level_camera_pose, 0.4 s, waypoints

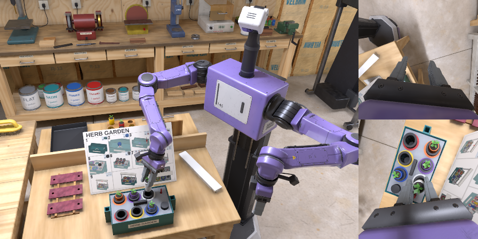R -98 989 905, -27 93 -26, -70 0 72, 30. L 308 839 677, 0 100 0, -27 0 -96, 54. Base. Camera 1152, 2 59 81, 100 -4 0
R476747476473593474430500572030 L577710419500600500473500404054 B500500500

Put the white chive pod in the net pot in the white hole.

R476759476473593474430500572027
